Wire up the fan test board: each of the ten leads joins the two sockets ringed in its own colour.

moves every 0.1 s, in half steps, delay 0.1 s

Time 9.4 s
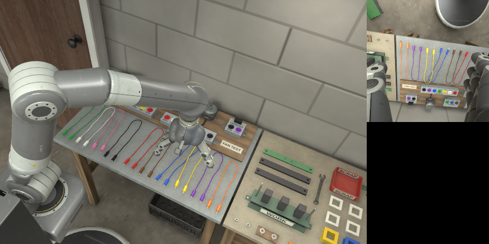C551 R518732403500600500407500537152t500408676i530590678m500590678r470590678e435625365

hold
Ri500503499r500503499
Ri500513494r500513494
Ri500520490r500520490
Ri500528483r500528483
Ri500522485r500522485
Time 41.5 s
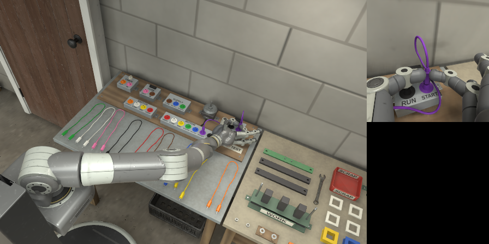C551 R590804497571516568569500428004t500484659i530595676m500512661r470595676e507726387

R495524497
R495522497
hold
hold
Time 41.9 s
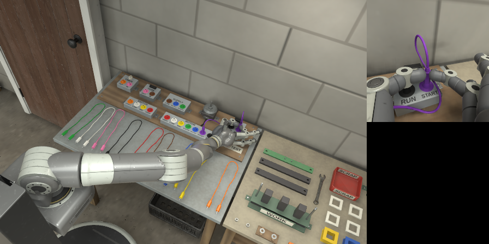C551 R590805497571516568569500428004t500485659i530595676m500512662r470594676e507727387

R497516497
R497512497
hold
hold
R498506499t500519487i500503499m500471478r500503499
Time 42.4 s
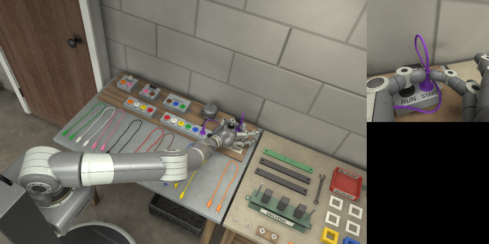C551 R590805497571516568569500428004t500485659i530595676m500512662r470594676e507726387

R498502501t500510493i500514492m500484488r500515492
Rt500498498i500517491m500500496r500521488
Rt500494499i500520487m500507499r500520487
R499502498t500494500i500517488m500507499r500516489
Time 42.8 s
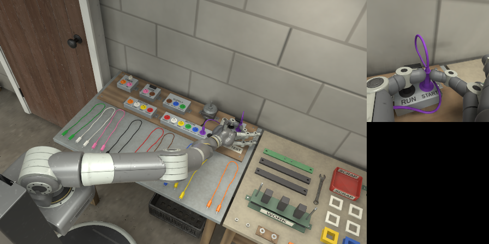C551 R590805497571517568569500428006t500484658i530609669m500513660r470610668e507726387

R497498497t500495500i500512490m500507500r500511491
R490486488t500498500i500508493m500503500r500507494
R480470481m500500501
R469440469m500499500
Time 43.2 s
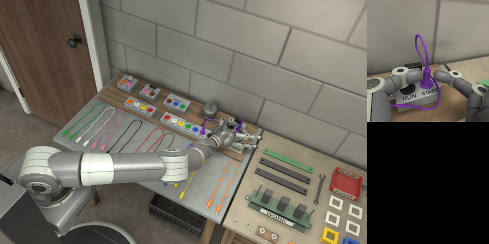C551 R588804495571518568569500428018t500479658i530624658m500520660r470624658e507724385

R456420462497496503500
R428428466490488509500
R399446472484480517500
R380468480477478521500
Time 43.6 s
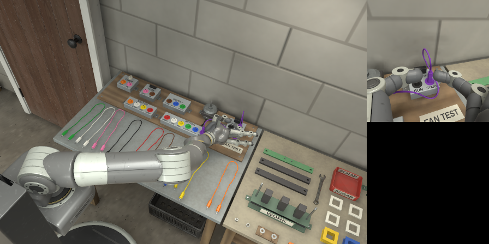C551 R575789488566524571573500432017t500479658i530625657m500519660r470624657e507706375

R375480483472478520500e465374502
R373488486470478519500e456378521
R374492488468480519500
R374496488466484520500
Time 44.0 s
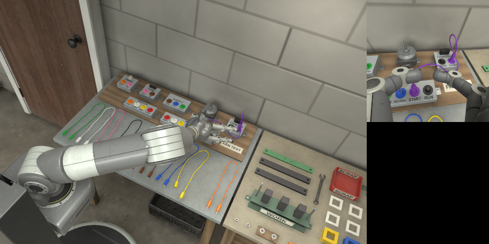C551 R548786485550547573583499444017t500479658i530625657m500519660r470624657e500679374

R373498490466486520500
R371498491468486517500
R373500490468488517500
R373502492468492517500
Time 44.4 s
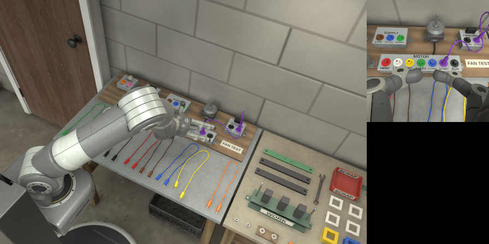C551 R519786482535569563588498453017t500479658i530625657m500519660r470624657e486657384

R374502494469494517500
R380502494473494516500
R390504492475496515500
R398508493477496515500
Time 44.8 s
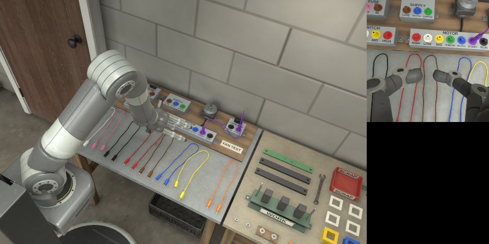C551 R493787480524584549590500457017t500479658i530625657m500519660r470624657e467642399

R403508496481496514500
R407510495481496514500
R411512494481496514500
R413514495482496511500
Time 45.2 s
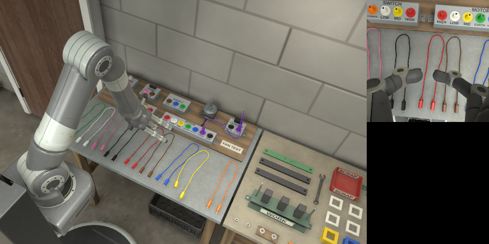C551 R472789478513592537591503459017t500479658i530625657m500519660r470624657e450637410

R413518495482496511500
R407526495480496512500e437506549
R401534495479494512500
R398548493476494511500
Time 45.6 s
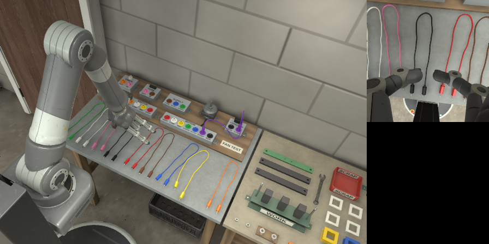C551 R451794477504597524592506461017t500479658i530625657m500519660r470624657e436636420

R396562494472494512500
R413570495473490506500
R439574496477488498500
R464566498485486492500
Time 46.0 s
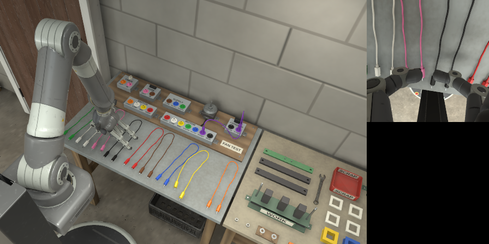C551 R431808475498600505594504466017t500479658i530625657m500519660r470624657e423645437

R483554499492484486500
R492532500497490488500
R496512501499496496500
hold
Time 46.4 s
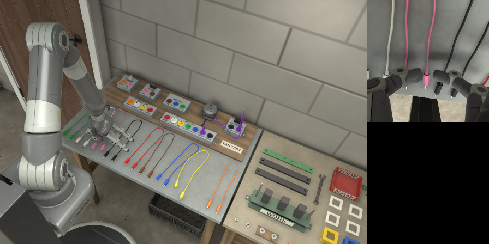C551 R427818475505600499596495474017t500479658i530625657m500519660r470624657e410655447

hold
R500512500
R498524501
R500524500
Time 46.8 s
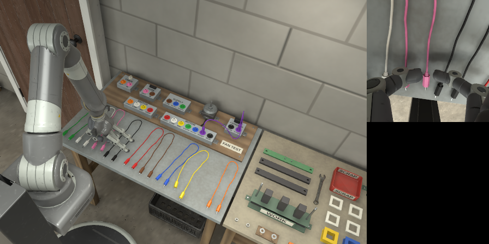C551 R427820475505600499596495474017t500479658i530625657m500519660r470624657e410656448

R499518496
R497508488
R495502481
R493500477
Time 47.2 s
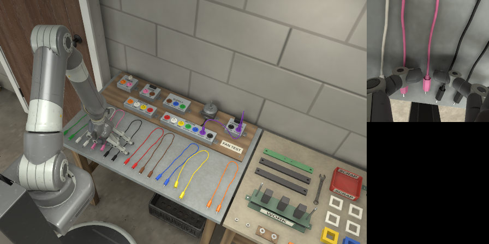C551 R427823474505600499596495474017t500479658i530625657m500519660r470624657e411659451

R495500476
R496500487t500501500
R499502496
hold
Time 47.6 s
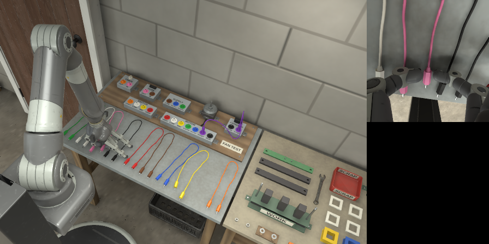C551 R426823470505600499596495474017t500479658i530625657m500519660r470624657e412658450

hold
hold
hold
Rt500502500m500498500
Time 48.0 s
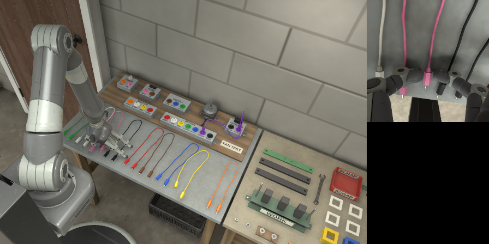C551 R426823470505600499596495474016t500479658i530625657m500519660r470624657e412658450

Rt500505500m500495500
hold
Rt500504500m500495500
Rt500504500m500495500
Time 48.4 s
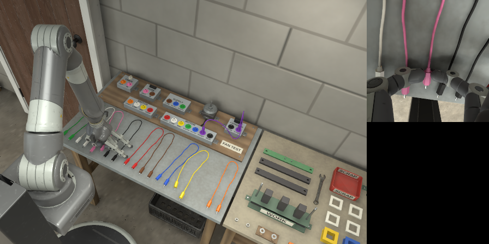C551 R426823470505600499596495474008t500483658i530625657m500515660r470624657e412658450

Rt500499500m500499500
Rt500502498i500497503m500495497r500497503
Rt500503498i500494505m500494497r500494505
Ri500493506r500493506
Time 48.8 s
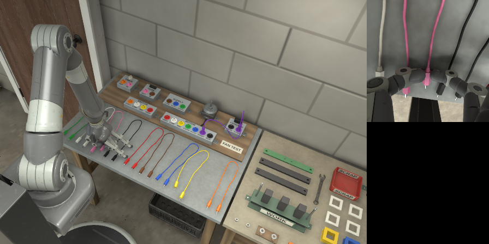C551 R426823470505600499596495474006t500484658i530624658m500513660r470623658e412658450

Ri500493505r500494505
Ri500493505m500494497r500494505
Rt500504498i500493505m500493497r500494504
R500496500t500505498i500494504m500492496
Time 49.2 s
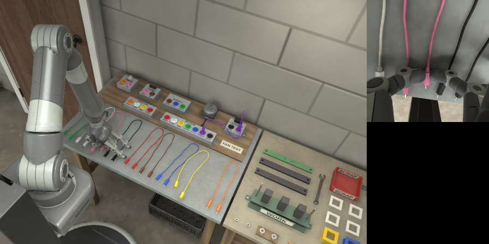C551 R426823470505600499596495474005t500484658i530615664m500513660r470616665e412658450

R500488500i500494504m500491496r500496502
R500478500t500506497i500494504m500491495r500494504
R502470501i500495503m500490495r500494504
R504450507503502497500t500507496i500495503m500489494r500494504
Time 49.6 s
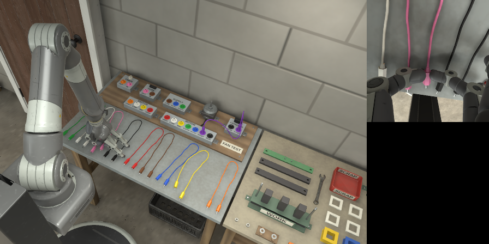C551 R426820470505600499596495474005t500484658i530608669m500513660r470609669e411656448

R508426514509504495500i500495503m500488493r500495503
R516410533516506491500t500508496i500495503m500487493r500495503
R525406551525508487500i500495503r500495502
R532416570531510485500t500509495i500495502m500486492r500495502
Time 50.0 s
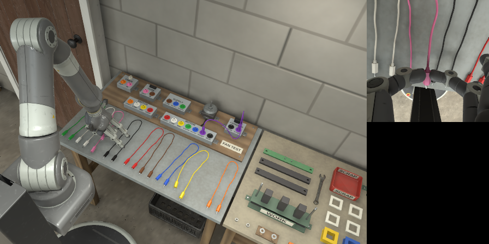C551 R429803476510599508595493470005t500484658i530602673m500513660r470603673e406645438

R540430584534512482500i500495502m500485491r500495502
R547448595538512481500
R548464603542514480500i500497502r500496502
R551476606543514477500
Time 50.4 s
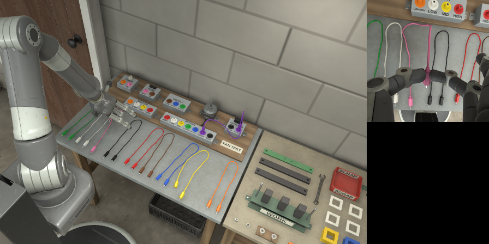C551 R438788495524591533591491459005t500484658i530597675m500513660r470598675e399639429

R551486606543514477500e451550549
R551494608543514477500e453566561
R552500610543514477500e457582568
R553506608542514478500e460596572
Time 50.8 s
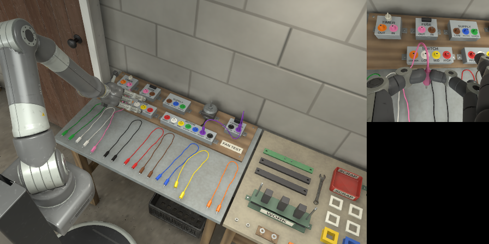C551 R450785519542572555584491447005t500484658i530595676m500513660r470595676e390649439

R553512608542512480500e462608571
R551520608538512481500e470622571
R553530608534510482500e479632566
R550542596529508486500
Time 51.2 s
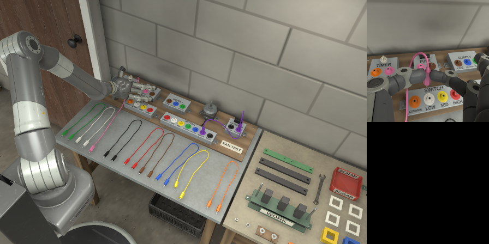C551 R462787543557548567578496437005t500484658i530595676m500513660r470595676e383670454

R543556579522506490500
R532558555512504492500
R519554530505502496500
R509536510
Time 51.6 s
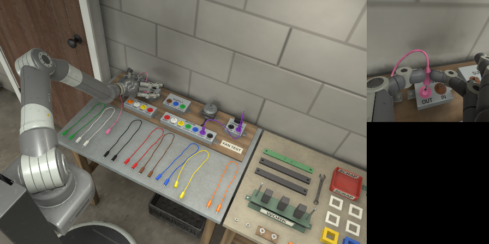C551 R471797559562535570575499434005t500484658i530595676m500513660r470595676e384696464

hold
hold
R500502500
hold
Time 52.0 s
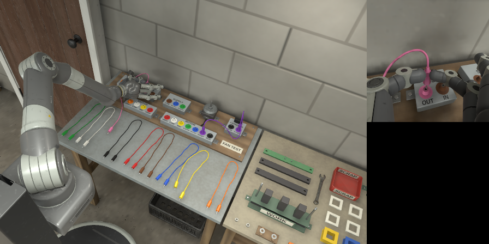C551 R471801559562534570575500434005t500484658i530595676m500513660r470595676e385701465

R501506502
R502510501
R502510501
R501508502
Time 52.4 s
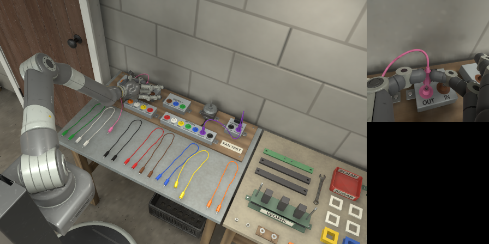C551 R471802560562534570575500434005t500484658i530595676m500513660r470595676e385702466

R500508500
hold
R497504497
R494504493
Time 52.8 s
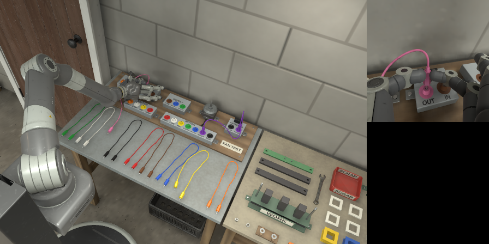C551 R472803560562534570575500434005t500485658i530595676m500513660r470595676e385703466

R491504490
R490504488
R490504488
R490504488
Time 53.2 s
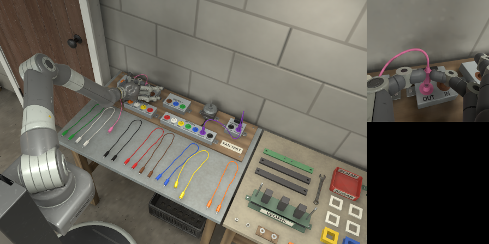C551 R470803559562534571575500434005t500484658i530595676m500513661r470595676e384702465

R491504490
hold
hold
hold
